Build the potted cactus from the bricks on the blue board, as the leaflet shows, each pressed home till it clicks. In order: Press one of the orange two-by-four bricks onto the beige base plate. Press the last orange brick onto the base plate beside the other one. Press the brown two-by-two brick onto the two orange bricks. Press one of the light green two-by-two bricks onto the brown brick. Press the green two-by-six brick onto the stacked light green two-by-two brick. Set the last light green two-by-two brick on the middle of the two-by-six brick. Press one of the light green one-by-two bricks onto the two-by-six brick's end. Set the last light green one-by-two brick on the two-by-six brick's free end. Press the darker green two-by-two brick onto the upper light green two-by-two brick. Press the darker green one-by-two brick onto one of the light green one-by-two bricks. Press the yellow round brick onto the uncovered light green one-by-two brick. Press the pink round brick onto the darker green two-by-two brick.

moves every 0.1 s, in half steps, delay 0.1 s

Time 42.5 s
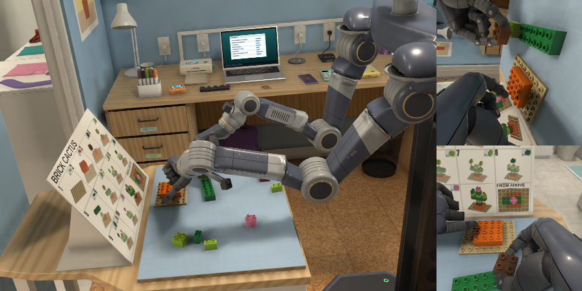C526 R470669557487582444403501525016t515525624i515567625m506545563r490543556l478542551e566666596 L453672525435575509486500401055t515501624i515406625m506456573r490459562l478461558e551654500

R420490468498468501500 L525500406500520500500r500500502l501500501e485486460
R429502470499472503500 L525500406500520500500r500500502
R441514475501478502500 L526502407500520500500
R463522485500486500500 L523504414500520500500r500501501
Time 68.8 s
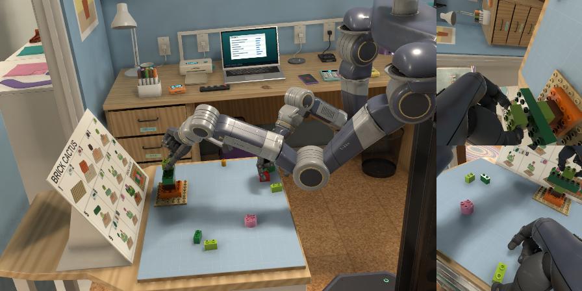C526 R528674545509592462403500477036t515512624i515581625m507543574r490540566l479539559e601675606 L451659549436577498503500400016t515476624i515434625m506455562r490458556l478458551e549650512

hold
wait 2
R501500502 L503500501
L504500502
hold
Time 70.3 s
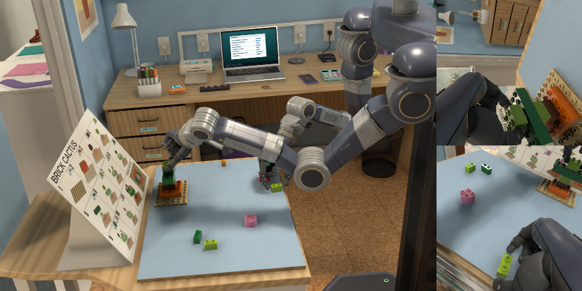C526 R529682545508592463402500478024t515519625i515573625m507543574r490540566l479539559e606675608 L451661549436577498503500400016t515476624i515434625m506455562r490458556l478458551e550651512

Rt499504500i500495500
R503500501t500505500i500495500
Rt500505500i500495500
Rt500505500i500497500
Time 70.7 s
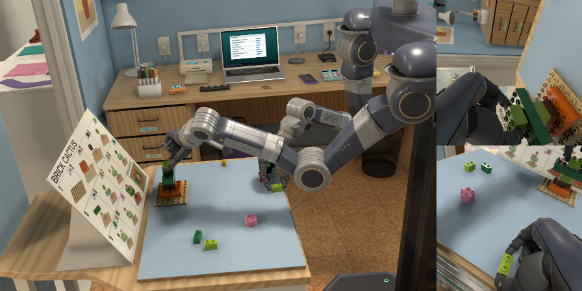C526 R529682545508592463402500478018t515523625i515568626m507543574r490540566l479539559e607675608 L451661549436577498503500400016t515476624i515434625m506455562r490458556l478458551e550651512

Rt500503499i500496499 L501500502
Rt500507498i501492498m500500499r500500498l500501499 L499500503
Rt501511497i502488497m500500497r500500497l501500497 L501498502
L504498500
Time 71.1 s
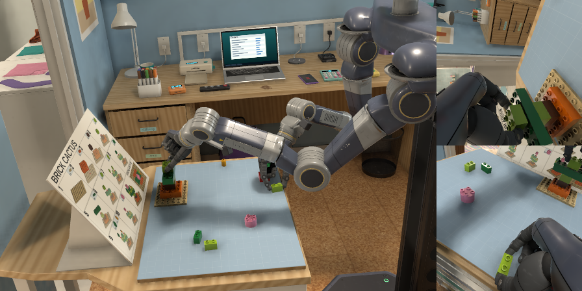C526 R529682545508592463402500478016t515524624i515567626m507543574r490540566l479539559e607675608 L451661549436577498503500400016t515476624i515434625m506455562r490458556l478458551e550651512

Rt501512498i502488497m500500497r500500497l501501497
Rm500500497r500500497l501500497 L502500499
Rm500500497
Rt501512497m500500497r500500497l500500498
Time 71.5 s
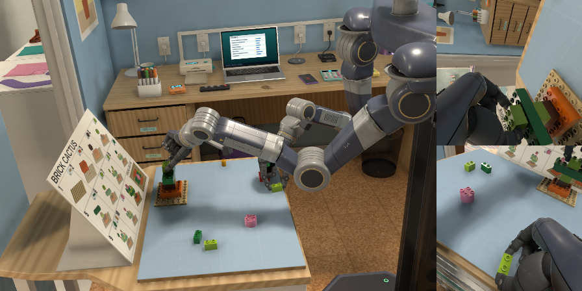C526 R529682545508592463402500478015t515525624i516566625m507544570r490540562l479540556e607675608 L451661549436577498503500400016t515476624i515434625m506455562r490458556l478458551e550651512

hold
Rm500500497r500501497l500500498
L502500499t501484496i502515496m500500501r500499500
Rm500500497l500501498 L502506499t502474492i504525491m500500502r500499501l501500501
L502510499t503466487i506533486m500500501
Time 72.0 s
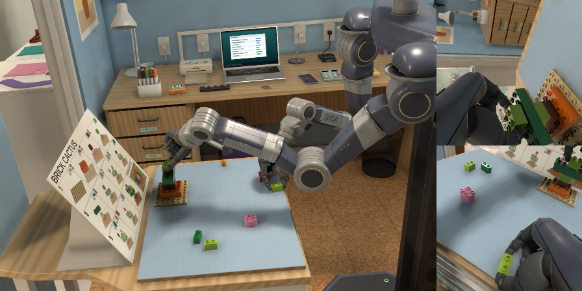C526 R529682545508592463402500478015t515525624i516566626m507544565r491541558l479539553e607675608 L451661549436577498503500400016t515475624i515434625m506455562r490458556l478458551e550651512

Rm500501498r499501499 L502516499t504466487r500499500
L502520499l500500499
L502524499i506533485
Rr500501499l500501499 L500524500r500500499
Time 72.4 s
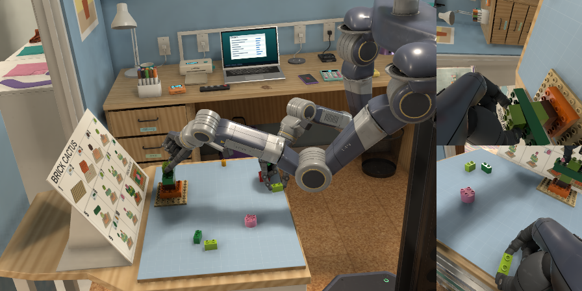C526 R529682545508592463402500478016t515525624i516566626m507544563r490541557l479541551e607675608 L451662549435576498503500400014t513474624i515434625m506455563r490457557l478458552e550652512

L500524500
L500522500
L500512500
L500502500
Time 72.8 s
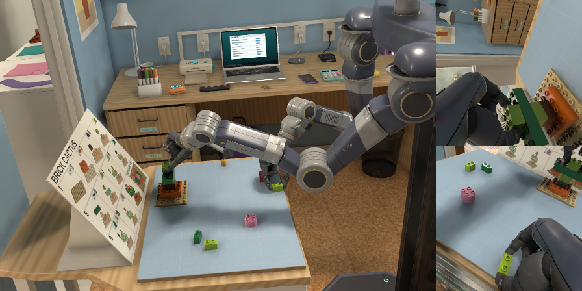C526 R529682545508592463402500478016t515525624i516566626m507545563r490542556l478542551e606675608 L451662549435576498503500400014t513474624i515434625m506455563r490457556l478458551e550652512

L500502500
R502498499 L503502501
hold
hold
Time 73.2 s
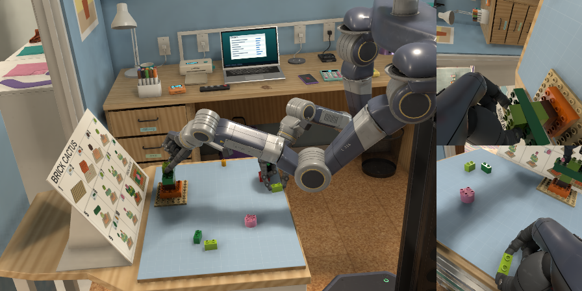C526 R529682545508592463402500478016t515525624i516566626m507545563r490542556l478542551e606675608 L451662549436577498503500400014t514474624i515434625m506455563r490457556l478458551e550651512

L502500499t503474492i504526491m500500499
R500498500 L502498499t501491498i501509498m500500499
R494484501t502511498i501488497r500501500 Lt500501500i500499500m500500501
R484470505500502500500 L502494499t500502500i501498500m500500501
R460462507500504500500 L502478499t500503500i500497500
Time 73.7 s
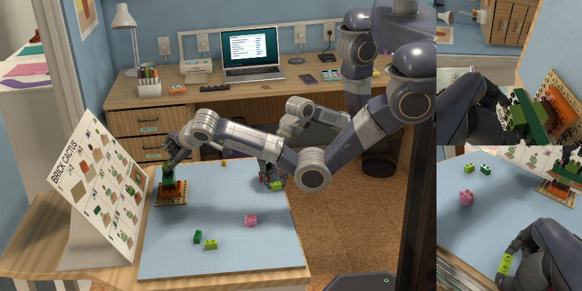C526 R528680545508592463402500478016t515525624i515566625m507545563r490543556l478542551e605675607 L451662549436577498503500400017t514476624i515432626m506455563r490457556l478458551e550651512

R438460509499504498500 L502458499t500504500i500497500e489486509
R422460514500504500500 L506444490500492496500t500511500i500489500m500501504r500502503l500501504
R415462518500506500500 L510442482500484488500t501511500i500488500m500501507r500502506l500501503
R414462516500508500500 L513462471503478482500m500501507r500501504l501502506
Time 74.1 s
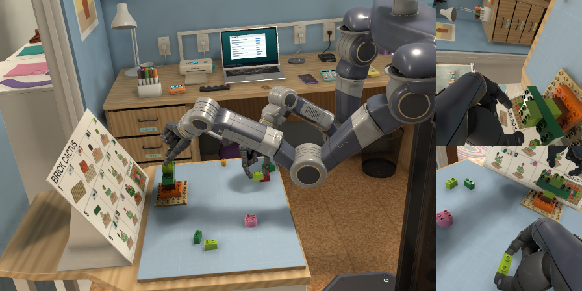C526 R510670548507592462402501482016t516524625i515566625m507545563r490543556l478542551e585673601 L452651547439579494509499400031t514485624i515422626m506456567r490459559l478459553e547647513

R411464516500506500500 L518488464504474479500m500500506r500500502l500500503
R411464516501506502500 L519502461504472476500m500500504r500500502l500500503
R413464517501508502500 L518508459504470476500l500500502
R413464517500508500500 L518510459506470478500r500500502
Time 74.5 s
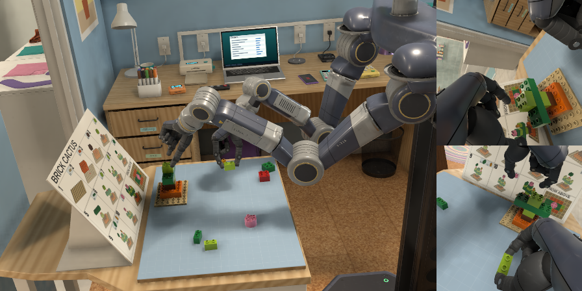C526 R492663551506592462401501487016t516524625i515566625m507545563r490543556l478542551e571669598 L455651539454588487527500404036t515489624i515418626m506457573r490459562l478460557e546646513

R413464517498506501500 L519514461508472479500m500500501r500500502
R414466516499506503500 L517512462511472479500r500500502l501500501
R413466515501508502500 L518512459511472479500r500500502
R410470517501508502500 L518514459511472479500
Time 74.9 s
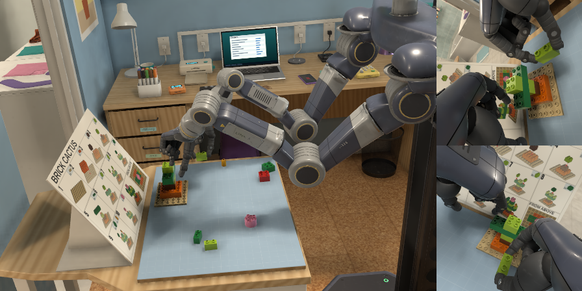C526 R470655556504592462400501492016t516524625i515566625m507545563r490543556l478542551e551657596 L460654529475596486550500413036t515489624i515418626m506457574r490459564l479460559e546647511

R411480518501506502500 L518514459512472481500r500501501l500501501
R422500514498506501500t500512497 L518512459512472481500r500501501
R437518512499506503500 L518512456515470482500
R463528508 L518512456516470484500
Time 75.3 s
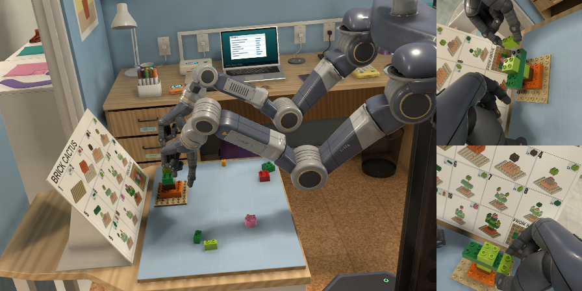C526 R452655559503592462400501496016t515525624i515566625m507545563r490543556l478542551e542647596 L464658520492599492568500427036t515489624i515418626m506457574r490460566l478461560e547649509

R488528503 L519514458516472484500
R500518500 L519514458517472485500
R503506501500502500500 L518514456518472487500
L518514456520472486500
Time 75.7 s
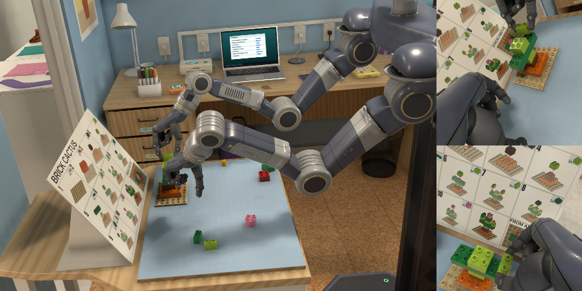C526 R449658559502592462400501497016t515525624i515566625m507545563r490543556l478542551e542648596 L468661512502600503581500441036t515489624i515418626m506457574r490460566l478461560e548651507

L520514455521472488500
L521514457520472490500e510510497
L521514457520472490500
L521514457521472492500
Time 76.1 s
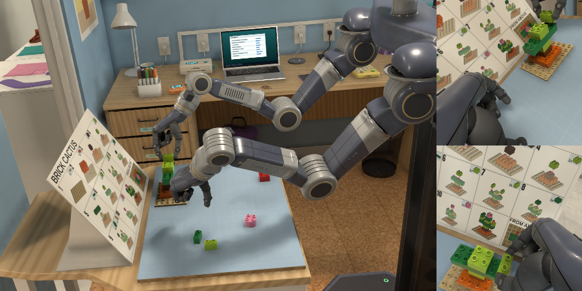C526 R449659559502592462400501497016t515525624i515566625m507545563r490543556l478542551e542648596 L472664503509597521592500460036t515489624i515418626m506457574r490460566l478461560e551653506

L520514455521472492500
L521516457522472494500
L521516457523472496500
L523516456521472497500
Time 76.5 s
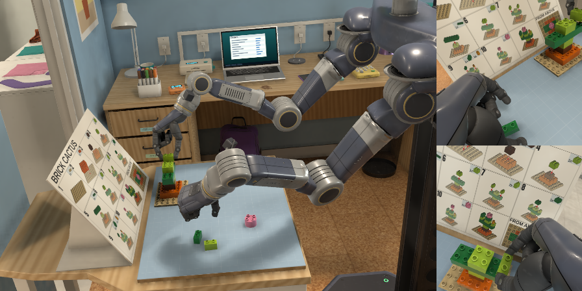C526 R449659559502592462400501497016t515525624i515566625m507545563r490543556l478542551e543648596 L476668494507592539598500481036t515489624i515418626m506457574r490460566l478461560e554656504

L524516458522472498500
L521518462521474499500
L519520465516478500500
L514520477512484500500
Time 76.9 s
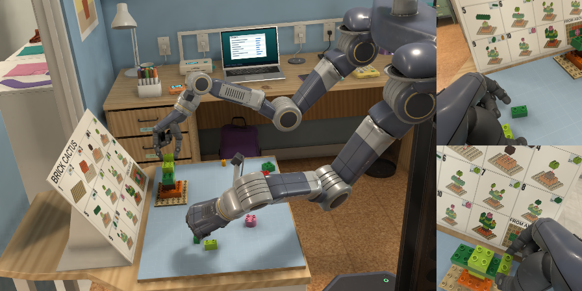C526 R450659559502592462400501497016t515525624i515566625m507545563r490543556l478542551e542648596 L480671485499584554600500502036t515489624i515418626m506457574r490460566l478461560e558660503

L509520488507490500500
L504512495
hold
L501498502500500500500
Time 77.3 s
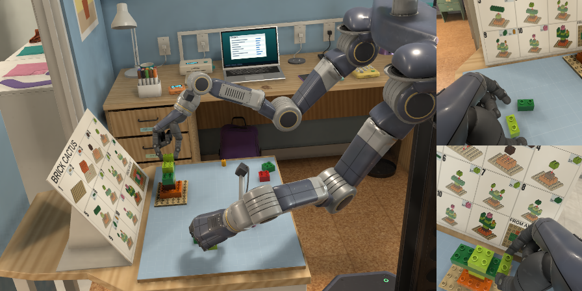C526 R449659559502592462400501497016t515525624i515566625m507545563r490543556l478542551e542648596 L481675482495581558600500509036t515489624i515418626m506457574r490460566l478461560e561662503

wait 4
L502498503
hold
hold
hold
R503502501 L500512500t500495500i500505500
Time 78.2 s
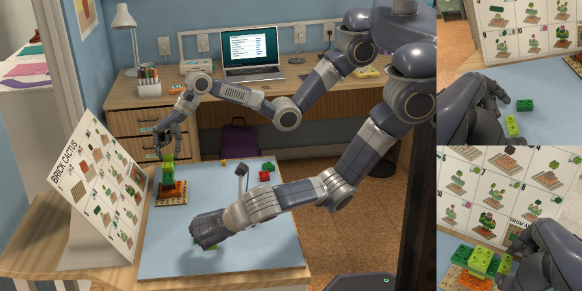C526 R450659559502592462400501497016t515525624i515566625m507545563r490543556l478542551e542648596 L481675483495581558600500509036t515489624i515418626m506457574r490460566l478461560e561662503

R503506501499498503500 L499524498
R501510502 L499528498t500495500i500505500
R502508503 L502526499t500496500i500506500
R504504502 L502518499t500496500i500506500
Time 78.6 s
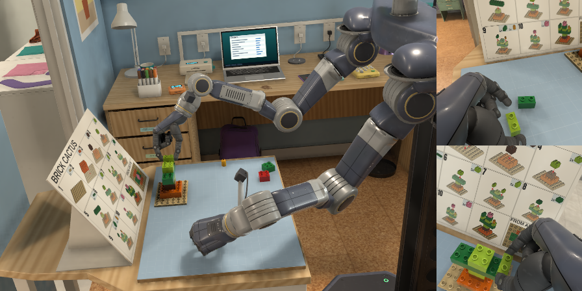C526 R449660559501592462400500496016t515525624i515566625m507545563r490543556l478542551e543649597 L481680482495581558600500508029t515484624i515423626m506457574r490460566l478461560e563663503

R503500501t499511498 L501510502t500496500i500506500
Lt500496500i500506500
Lt500496500i500506500
Lt500496500i500506500
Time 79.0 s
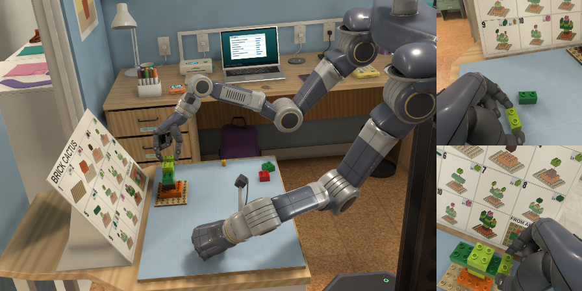C526 R449661559501592461400500497016t515525624i515566625m507545563r490543556l478542551e543649597 L481682482495581558600500509022t515480624i515430626m506457574r490460566l478461560e564664503

Lt500496500i500506500
Rt500514497i502486496 Lt499500500i500503499
R502504503499500498500t501517496i503483495 Lt500496499i501506498m500500499l501500499
R502508503497500499500t501517495i503482494 Lt500491498i501510497m500500497r500500497l501500497
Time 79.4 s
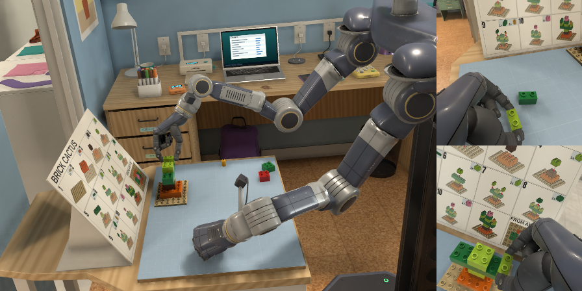C526 R449661559501592462400500497016t515525624i515566625m507545563r490543556l478542551e543649597 L481682482495581558600500509018t515478625i515434626m506457574r490460566l478461560e564664503

R502510503497500499500 Lt501487497i501511497
R502512503497500499500 Lm500500497r500500497
Li502511497m500500497r500500497l501499497
R503506501 Lm500500497
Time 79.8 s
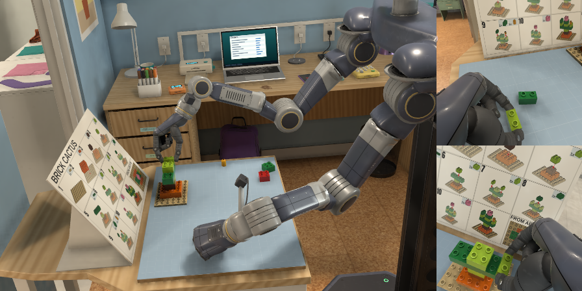C526 R449662560501591459400500497015t515524624i516565625m507545563r490543556l478542551e544649597 L481682482495581558600500509016t515477624i515435625m507456571r490460563l479461557e564664503

R503502501 Lm500500497r500500497
R503498501 Lm500500497r500500497l500500498
R503496501
Lm500500497r500499497l500500498
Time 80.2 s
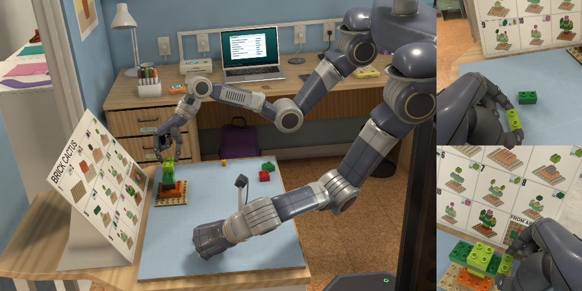C526 R449662560502591459400500497016t515524624i515565625m507545563r490543556l478542551e544649597 L481682482495581558600500509016t515477624i515435625m507456567r490460559l479460554e564664503

L503498501
Lm500500497l500499499
hold
Lm500499498r499499499l500499499
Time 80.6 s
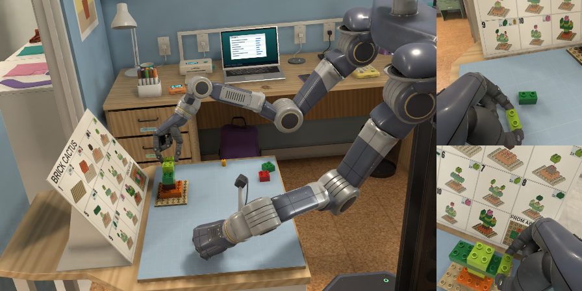C526 R449662560502591460400500497016t515524624i515565625m507545563r490543556l478542551e544649597 L481682482495581558600500509016t515477624i515435625m507456564r490459557l479460552e564664503

hold
R503496501
Lr500498499l500499499
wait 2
Rt500509498i501492498 L500480504
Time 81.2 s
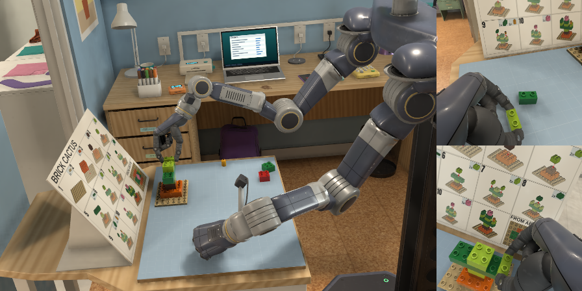C526 R449661560502591460400500497016t515524624i515565625m507545563r490543556l478542551e544649597 L481682482495581558600500509017t515477624i515435625m507455563r490457556l478458550e564664503

R503496501t500501500i500499500 L497460511
Rt500498500i500501500 L486448532500502500500
R503494501t500497500i500502500 L474442553e473480521
R504478502t500496500i500503500 L463446571e474478530
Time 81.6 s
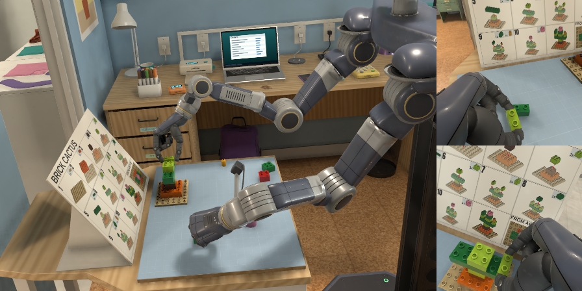C526 R450661560502591460400500497019t514522624i515567625m507545563r490543556l478542551e544649597 L477672489495581558600500508017t515477624i515435625m507455563r490457556l478458550e560661505

R504462502500498500500t500493500i500509500m500499503r500499502l500499501 L456454582498502501500
R514456503504490500500t500491500i500513500m500499506r500500504l501498505 L454462586
R528460504510480501500i500511500m500498507r500499503l500499504 L455466588500502500500
R538476505515474502500m500500506r500498506l501498504 L455466588500502500500
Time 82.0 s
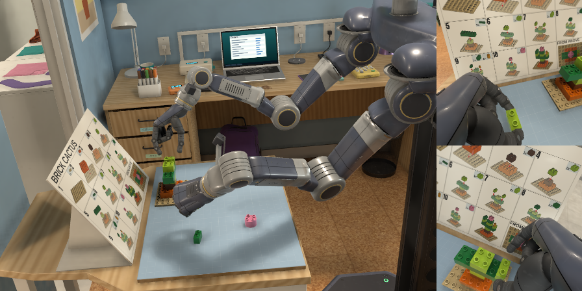C526 R452653560504592462400500491031t514515624i515578625m507543567r490543559l479540553e542647597 L468664505496582557600500507017t515477624i515435625m507455563r490457556l478458550e556658510

R544496507517470501500m499500505r500498505l500499504 L453466589498502501500
R545506508516466504500t501499500i500501500m499501504r500500504 L453468589498502501500
R545510508515466505500r500500502l500501503 L455472588498502501500
R544510507516468507500r500500502l501500502 L458480581
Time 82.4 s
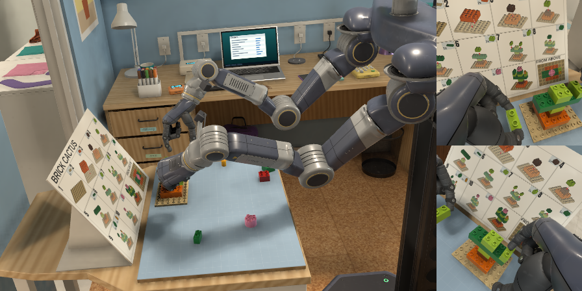C526 R461653562508597475405500468035t515512624i515581625m506543573r490541564l478539558e542648599 L457657525498582557600500504017t515477624i515435625m507455563r490457556l478458550e551651516

R545510506516468507500 L465490570
R547510505516468507500 L478506546500500500500
R547510505516466507500 L489518525
R545510506515466510500
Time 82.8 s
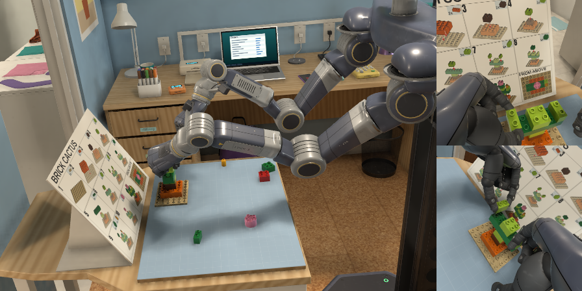C526 R471656564507599490416500446036t515512624i515582625m506544574r490541566l479539560e546652602 L450657538499583556600499504017t515477624i515435625m507455563r490457556l478458550e548646520

R546510507513468511500 L502504499t502488498
R548512506513468511500
R548512506512468512500
R546512507510468513500
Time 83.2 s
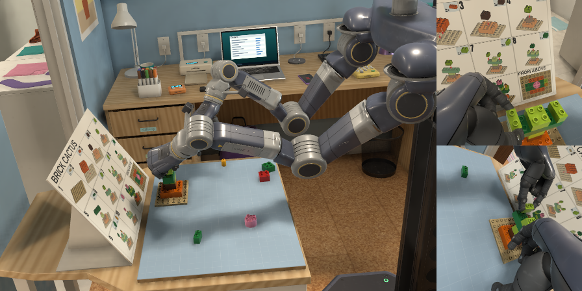C526 R480658566499600501433500426036t515512624i515582625m506544574r490541566l479539560e550656605 L450658538498583556600500504017t516477624i515435625m507455563r490457556l478458550e548646521

R546510507510468513500
R547510509510468513500
R547512509508468514500 L503498501
R549512508506466515500
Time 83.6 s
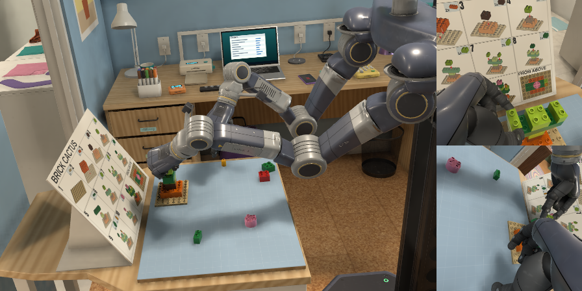C526 R491661568485599507456500410036t515512624i515582625m506544574r490541566l479539560e559663608 L450658538498583556600500504017t516477624i515435625m507455563r490457556l478458550e548646521

R549512508506466515500
R547512509505468516500
R546512510505468516500
R547512509503468517500
